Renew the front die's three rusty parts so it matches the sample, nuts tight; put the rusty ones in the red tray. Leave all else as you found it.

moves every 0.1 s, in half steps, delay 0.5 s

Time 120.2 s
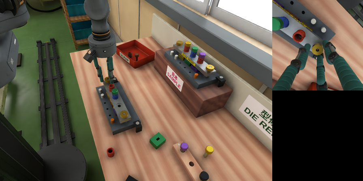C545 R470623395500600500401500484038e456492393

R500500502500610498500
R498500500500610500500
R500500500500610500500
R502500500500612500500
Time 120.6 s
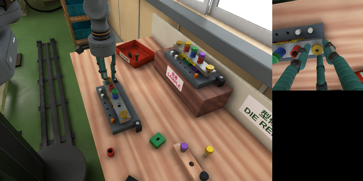C545 R469623395500600500421500561038e451493394

R500500500500612498500
R500500500500612498500
R498498500500612498500
R500500500502610500500
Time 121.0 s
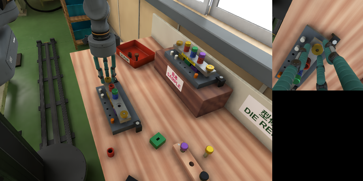C545 R469623395500600499491501600038e449494394

R500500500502610500500
R500500500500610500500
R500500500500610500500
R500500500500600500500e486504500
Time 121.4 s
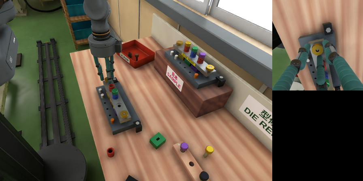C545 R469623395500600499575501566038e446495394

R500500500500584500484
R500500500498554500500
R500500500498524500500
R500500500
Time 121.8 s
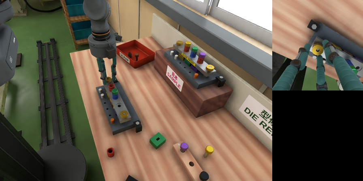C545 R469623395500600500600500501038e445496394

R500500500500492500500
R500500502500460500500
R500500502500426500500
R500500502500402500500
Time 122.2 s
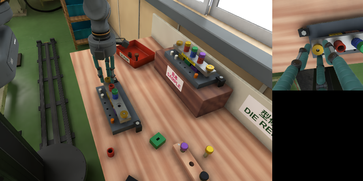C545 R469623395500600500583500444033e443497394

R500500500500392500500
R500498500500388500500
R500498500500388502500e502500500
R500498500500388502500
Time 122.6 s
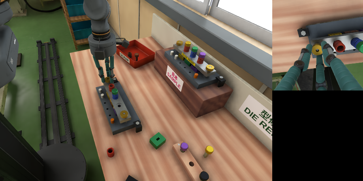C545 R470623395500600499587500451028e444497394

R500498500500386500500
R500498500500386500500
R500498500500386500500
R500498500500388500500
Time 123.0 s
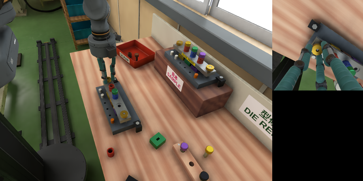C545 R470623395500600500597500526028e446495394

R500498500500388500500
R500498500498386500500
R500498500498386500500
R502496500500388500500
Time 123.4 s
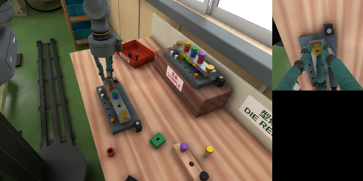C545 R469623395500600500536500593028e447495394

R502496500500388500500
R502496500498386500500
R502496500498386500500
R502496500500386500500e510494496
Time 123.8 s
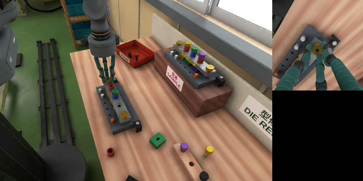C545 R469623395500600500464500593028e449494394

R502496500500388500500
R502496502498388500500
R502496502498386500500
R502496502500386500500
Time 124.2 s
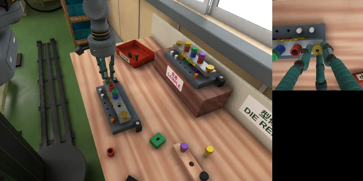C545 R469623395500600500407500536028e453493393

R502498502500388500500
R502500502502398500500
R500500502500412500500
R502502502502446500500
